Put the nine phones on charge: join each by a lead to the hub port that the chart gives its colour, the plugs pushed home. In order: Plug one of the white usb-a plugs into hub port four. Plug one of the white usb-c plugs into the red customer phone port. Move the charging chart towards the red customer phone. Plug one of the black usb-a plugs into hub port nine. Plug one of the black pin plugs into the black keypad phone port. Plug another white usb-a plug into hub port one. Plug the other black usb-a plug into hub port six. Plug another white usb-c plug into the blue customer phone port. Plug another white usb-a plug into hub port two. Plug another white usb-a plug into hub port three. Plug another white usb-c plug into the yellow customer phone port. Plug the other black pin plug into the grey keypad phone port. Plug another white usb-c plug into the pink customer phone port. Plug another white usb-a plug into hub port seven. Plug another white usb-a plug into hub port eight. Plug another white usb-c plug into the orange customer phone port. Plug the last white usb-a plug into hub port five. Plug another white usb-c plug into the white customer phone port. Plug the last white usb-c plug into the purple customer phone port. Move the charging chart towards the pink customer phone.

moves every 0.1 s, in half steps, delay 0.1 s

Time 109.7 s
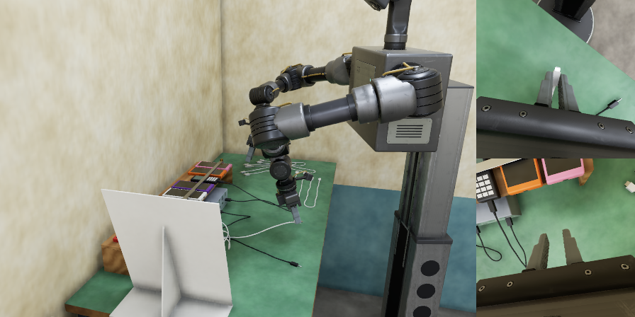C519 R511642657471595508529501596024e563559700 L549665560530595505518500402011e520566505

L409484472500416500500e489492403
L398480469500408500500
L396480469502404499500
L397480467500404500500
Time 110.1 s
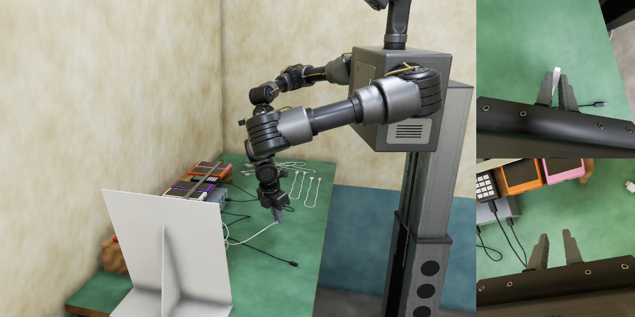C519 R511641657471595508529500596024e563559700 L530661554522595522573500431011e519566485

L396480466500404500500
L394480467500404500500
L393480465500404500500e508496453
L392480463498404501500e507496465
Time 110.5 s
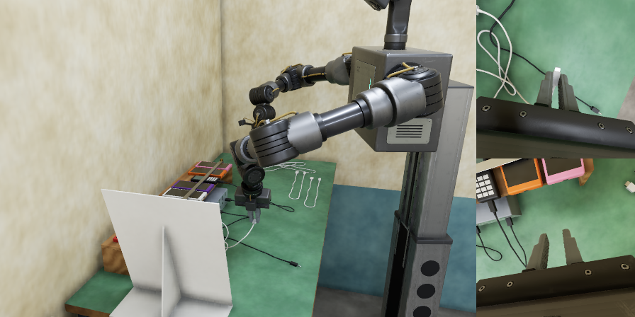C519 R511642657471595508529500596024e563559700 L508657547503595531600499493011e521566471

L392478463498404501500e504496476
L394480462498402501500e503498489
L396480461499404503500e498496501
L396480459499404503500e495496515
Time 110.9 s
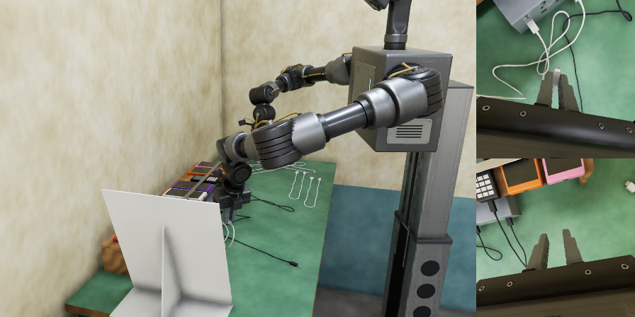C519 R511641657471595508529500596024e563559700 L486653539483595525581499559011e522565469

L396482459500406500500e492496529
L400492468500418500500
L407510480498436501500
L424526495498462501500
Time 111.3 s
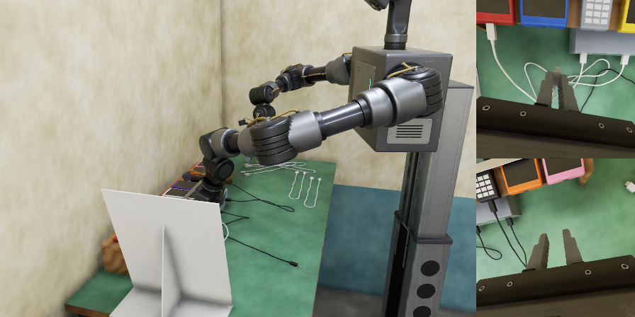C519 R511641657471595508529500596024e563559700 L466651531472595511535499594011e520566477

L443534507498484501500
L469526510
L488512507
hold
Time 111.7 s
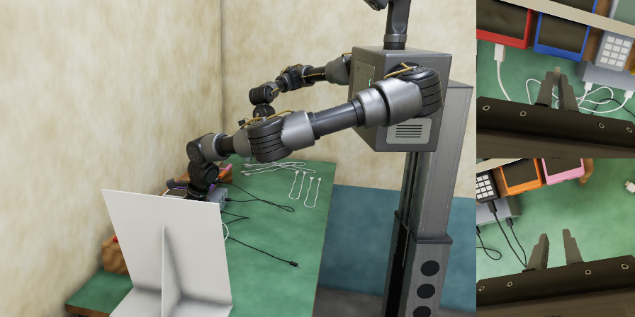C519 R511642657471595508529500596024e563559700 L457656532471595508528500596011e519568487

hold
hold
L500500500
hold
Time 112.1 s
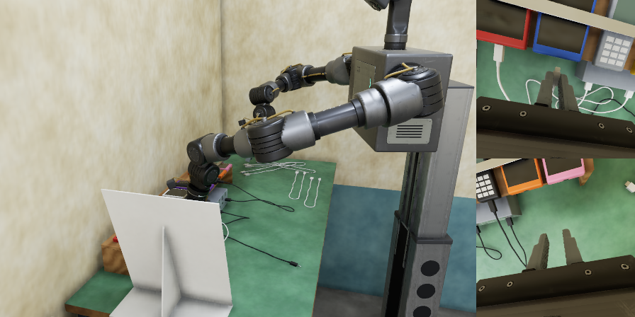C519 R511642657471595508529500596024e563559700 L458656532471595509529500596011e519568487

L493500497
L487498494501498502500
L485498495
L487500499
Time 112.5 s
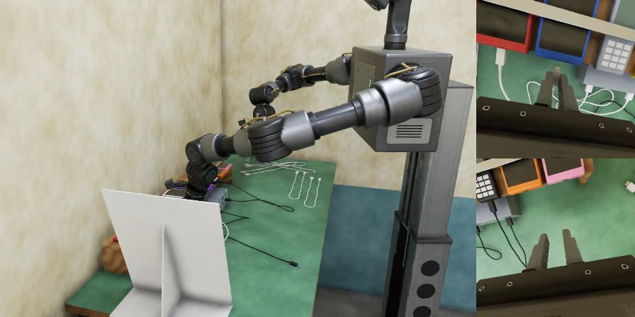C519 R511642657471595508529500596024e563559700 L456656531470595509528500596011e519568488

L488500503
L487500506
L487500506
L486500504
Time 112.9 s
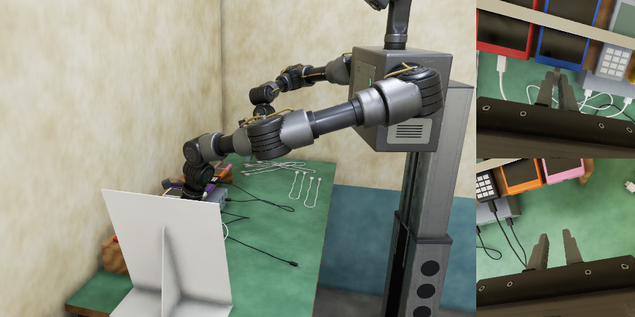C519 R511641657471595508529500596024e563559700 L454656532471595509528500596011e519568492

L482502504
L480502505
L482502504
hold
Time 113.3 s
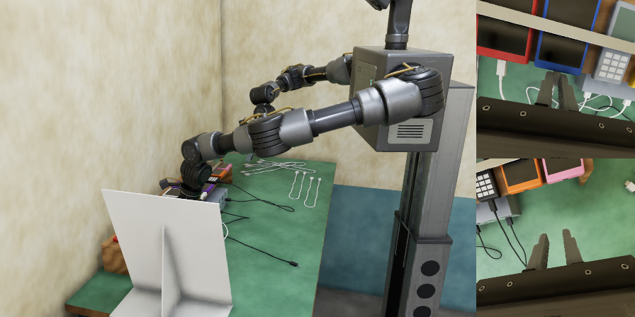C519 R511641657470595508529500596024e563559700 L452656532472596508528500596011e519568496

L494502501
L502502499
L503502498
R500500500 L504502500
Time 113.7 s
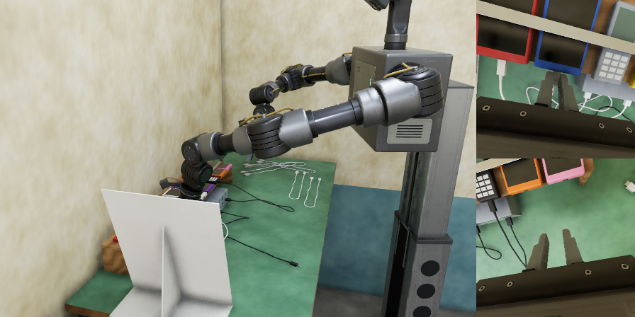C519 R511642657471595508529500596024e563559700 L452656532470595509528500596011e519568492

hold
hold
hold
L504502500501500497514
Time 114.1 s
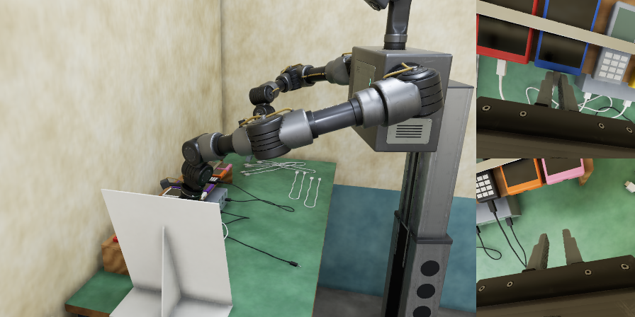C519 R511642657471595508529500596024e563559700 L452656532470595509528500596011e519568492

L504502500501500497509
hold
hold
L502488499
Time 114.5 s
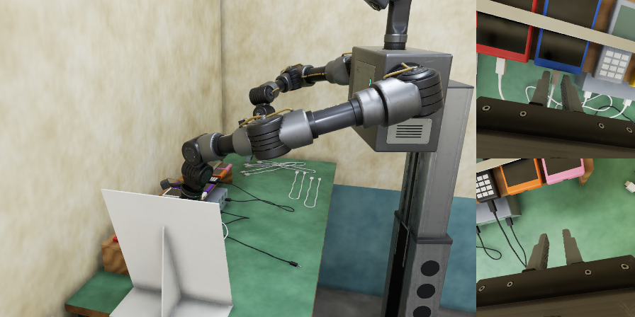C519 R511642657471595508529500596024e563559700 L453656532471595509528499596020e519568492

L507462496500502500500
L516434492500506500500e490458450
L527412490500518500500e491444433
L541402486500536500500e493436422
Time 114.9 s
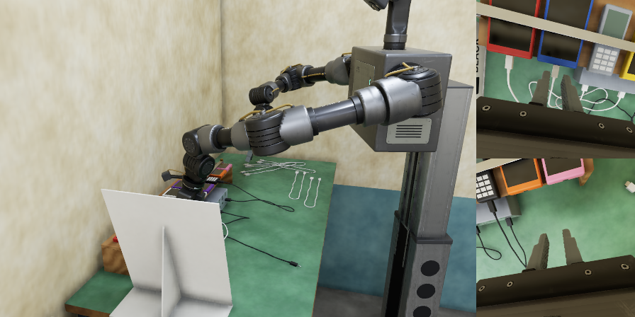C519 R511642657471595508529500596024e563559700 L456645531471595510533500594020e518561483

L554394481500558500500
L562392475500574500500
L567392472501584497500
L570394473501586497500
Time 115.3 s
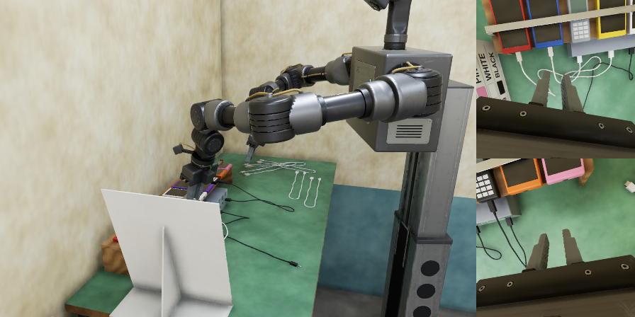C519 R511642657471595508529500596024e563559700 L468623527478595522572500569020e520547464

L570392473499586498500e518420439
L571392474500586500500e521404451
L570392473501586497500e523400462
L572394472501586497500e526396474
